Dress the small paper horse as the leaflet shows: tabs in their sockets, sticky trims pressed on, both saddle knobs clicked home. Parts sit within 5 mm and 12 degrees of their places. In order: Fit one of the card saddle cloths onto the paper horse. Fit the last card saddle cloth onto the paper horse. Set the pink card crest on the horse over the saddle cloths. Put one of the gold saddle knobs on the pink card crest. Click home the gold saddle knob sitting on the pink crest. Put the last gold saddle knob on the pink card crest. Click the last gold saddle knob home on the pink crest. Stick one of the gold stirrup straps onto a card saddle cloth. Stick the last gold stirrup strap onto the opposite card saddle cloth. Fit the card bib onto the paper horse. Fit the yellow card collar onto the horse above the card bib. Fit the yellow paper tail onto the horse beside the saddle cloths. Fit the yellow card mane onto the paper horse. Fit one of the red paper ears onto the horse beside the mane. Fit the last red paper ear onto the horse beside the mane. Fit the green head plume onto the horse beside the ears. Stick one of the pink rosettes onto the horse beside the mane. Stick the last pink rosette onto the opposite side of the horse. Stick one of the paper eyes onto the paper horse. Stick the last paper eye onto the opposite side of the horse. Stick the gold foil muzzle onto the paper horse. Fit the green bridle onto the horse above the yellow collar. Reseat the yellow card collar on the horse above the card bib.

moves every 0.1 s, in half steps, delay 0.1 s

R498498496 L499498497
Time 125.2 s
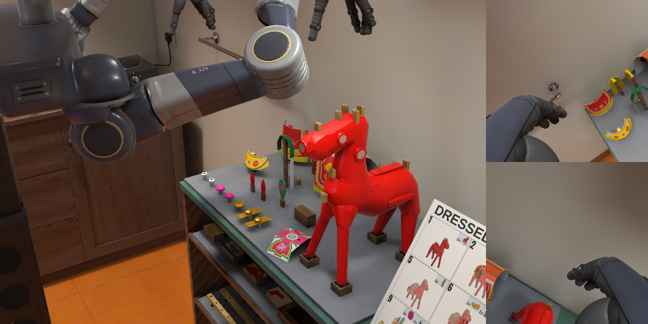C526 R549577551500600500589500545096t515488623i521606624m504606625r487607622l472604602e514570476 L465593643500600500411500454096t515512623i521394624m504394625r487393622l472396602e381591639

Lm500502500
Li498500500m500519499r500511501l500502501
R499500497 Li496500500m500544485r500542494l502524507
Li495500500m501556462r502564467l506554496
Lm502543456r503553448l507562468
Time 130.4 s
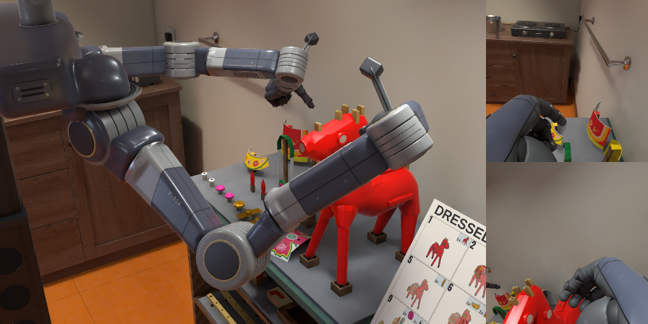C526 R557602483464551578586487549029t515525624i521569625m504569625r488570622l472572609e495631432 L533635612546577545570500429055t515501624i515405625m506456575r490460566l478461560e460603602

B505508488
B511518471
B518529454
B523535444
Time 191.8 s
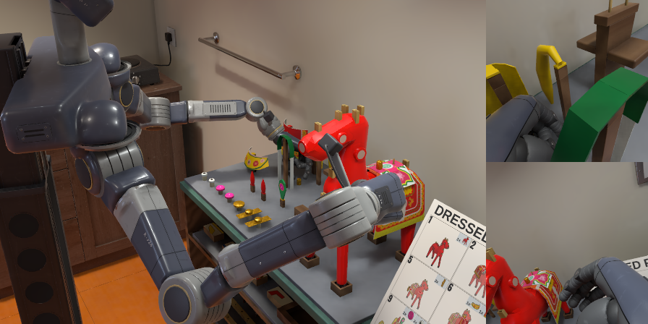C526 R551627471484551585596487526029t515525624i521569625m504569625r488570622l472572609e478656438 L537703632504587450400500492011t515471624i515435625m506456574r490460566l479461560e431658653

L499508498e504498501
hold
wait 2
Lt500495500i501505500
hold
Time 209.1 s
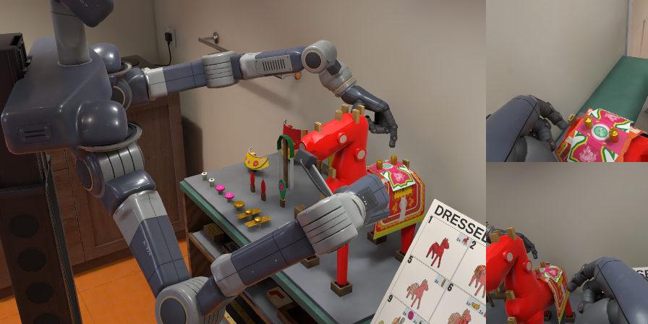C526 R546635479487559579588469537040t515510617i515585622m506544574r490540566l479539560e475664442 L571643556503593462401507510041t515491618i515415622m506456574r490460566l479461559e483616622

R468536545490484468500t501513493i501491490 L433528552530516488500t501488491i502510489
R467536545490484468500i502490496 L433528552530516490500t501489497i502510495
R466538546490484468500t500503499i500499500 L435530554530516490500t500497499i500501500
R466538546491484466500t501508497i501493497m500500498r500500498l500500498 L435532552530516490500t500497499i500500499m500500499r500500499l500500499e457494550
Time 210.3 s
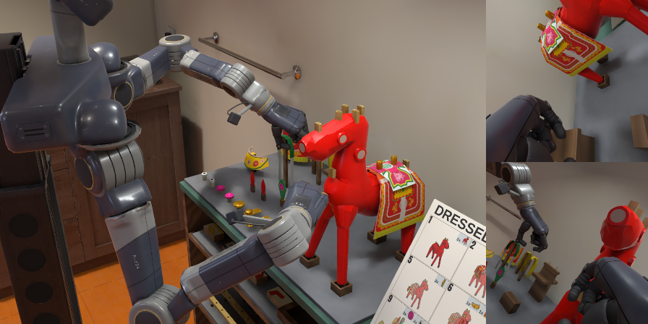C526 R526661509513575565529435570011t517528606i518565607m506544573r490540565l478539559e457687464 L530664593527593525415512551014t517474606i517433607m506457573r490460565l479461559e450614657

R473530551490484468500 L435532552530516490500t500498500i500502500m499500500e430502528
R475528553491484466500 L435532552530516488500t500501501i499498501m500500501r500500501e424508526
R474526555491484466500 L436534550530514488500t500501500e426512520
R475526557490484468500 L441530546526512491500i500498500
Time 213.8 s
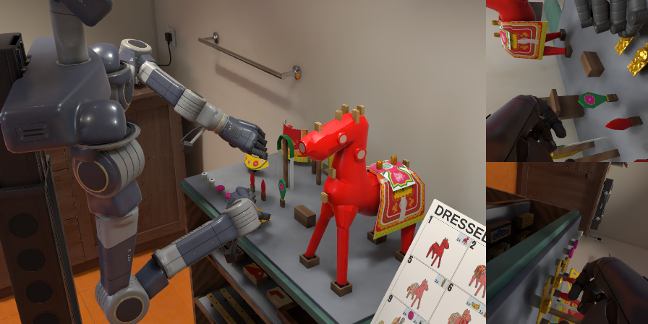C526 R506697574561546565427500568015t517526606i517568607m506544574r490540566l478539560e435694486 L507676614548572550428500569015t517474606i517432608m506456574r490460566l479461559e418618666

R505524505501500498500
R503516503
R500508500
hold
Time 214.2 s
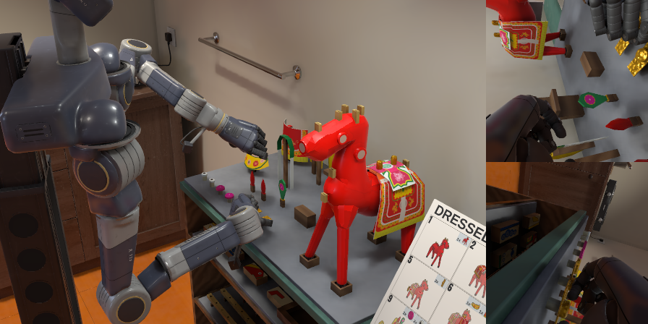C526 R507703576560545566426500568015t517526606i517568607m506544574r490540566l478539560e435694485 L507676614548572550428500569015t517474606i517432608m506456574r490460566l479461559e418618666

hold
hold
Rt501505500i501496500
hold
Ri500495500
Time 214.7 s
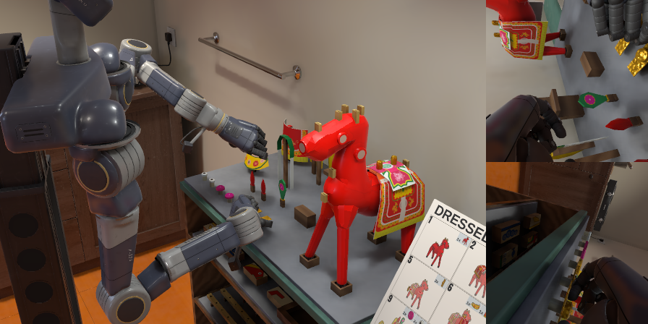C526 R507704576561545566426500568012t517528606i518566607m506544574r490540566l478539560e435694485 L507676614548572550428500569015t517474606i517432608m506456574r490460566l479461559e418618666

Rt500502500i500495500
Rt499497500
Rt500499499i500499499
Rt500503498i501497498m500500498r500500498l501500498
Rt501507497i501494496m500500497r500500497l501500497
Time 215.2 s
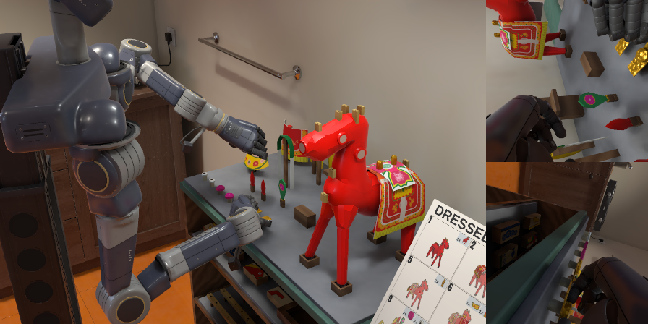C526 R507704576560545566426500568010t517528606i518562608m506544574r490540566l478539560e435694485 L507676614548572550428500569015t517474606i517432608m506456574r490460566l479461559e418618666

Rt500507498i501493497m500500497r500500497
Rt501508497i502491496m500500497r500500497l501500497
R498492499m500500497r500500497 L496502491
R498476499m500500497l501500498 L492508477
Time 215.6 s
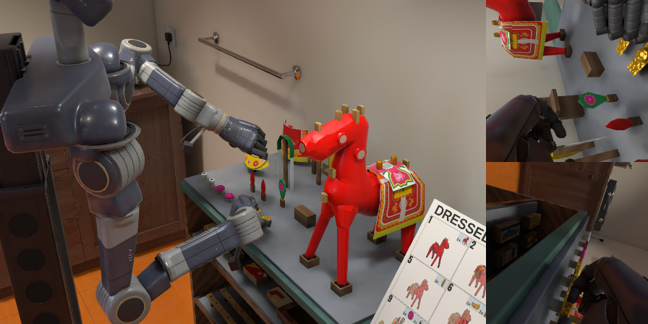C526 R507704576561545566426500568008t517530606i518562607m506544571r490540563l479539557e435694485 L507676614548572550428500569015t517474606i517432608m506456574r490460566l479461559e418618666

R506466485503504505500m500500497r500500497l500500498 L487518457
R517466461504510514500 L483530437
R525472441506514523500i501491496m500500497r500501497l500500498 L479538421
R531476428507518527500 L476542410e583588465
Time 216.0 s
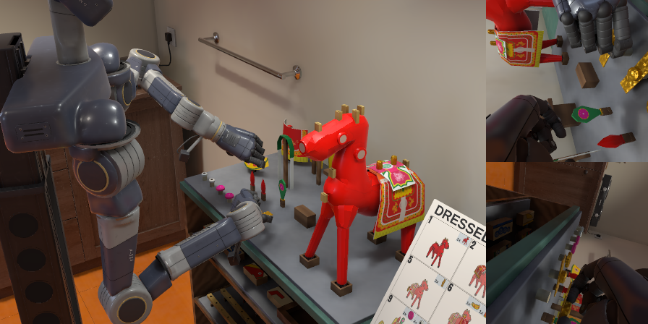C526 R509698572561547564429496570008t518530607i519562607m506544567r490540560l479539554e436694485 L505680605548572550428500569015t517474606i517432608m506456574r490460566l479461559e424628665

R533478420508520529500m500500497r500501498l500501498 L477544412
R532482418510520532500 L480546426
R529482419510522530500 L486544448
R527482420508522529500m500501498r499501499l500501499 L494536476
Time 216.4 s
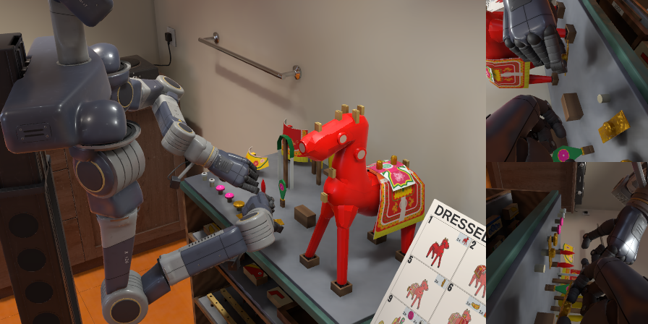C526 R516694555558557559443476579008t518530607i518562608m506544564r490541557l479540552e436694486 L500690587548572550428500569015t517474606i517432608m506456574r490460566l479461559e440647656

R525484420508522529500 L500524494
R523484419509524527500 L500512500
R520484421509524527500t500508496r500502499l500501499
R520484421509522527500e513498483
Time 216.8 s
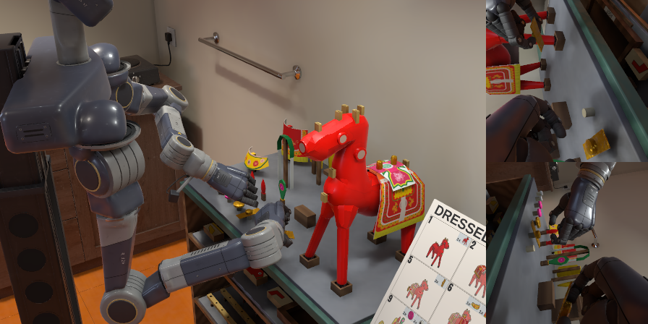C526 R522690537554565553464460585008t518530607i518562608m506545562r490542557l478541551e437694486 L500696584548572550428500569015t517474606i517432608m506456574r490460566l479461559e442651653

R522482423511522528500e517498478
R521482425511524528500e517498478
R524478432509524527500
R526474437509524527500
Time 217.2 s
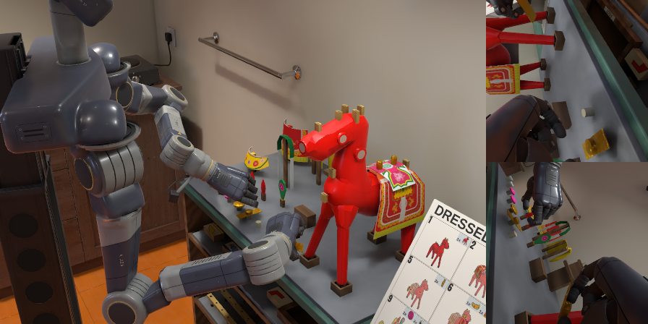C526 R526687520548572550489448585008t517530607i518562608m506545562r490543556l478542551e440694482 L500696584548572550428500569015t517474606i517432608m506456574r490460566l479461559e441651653

R531472442508524529500
R535468450506522529500
R539466457506522529500
R542464462506522529500
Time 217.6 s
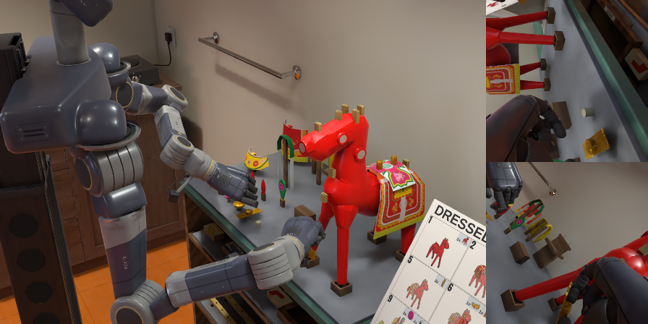C526 R533681507540579546516444581008t517530607i518562608m506545562r490543556l478542551e447692474 L500696584548572550428500569015t517474606i517432608m506456574r490460566l479461559e441651653

R546464471506522529500
R550464479506522529500
R551466488506522529500
R554468499506522529500
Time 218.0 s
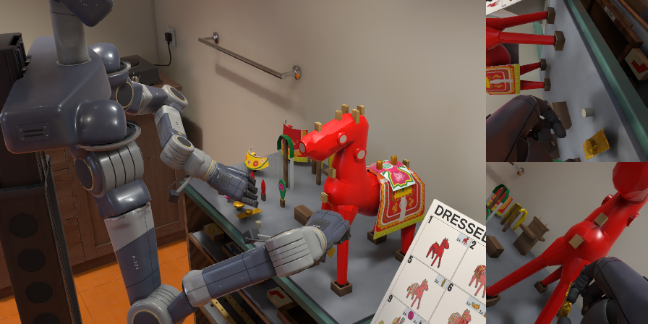C526 R543674500529585545542447574008t517530607i518562608m506545562r490543556l478542551e458687465 L500696584548572550428500569015t517474606i517432608m506456574r490460566l479461559e441651653

R557474512506522531500
R560480523506520531500
R564488537506518531500
R569498551506518531500
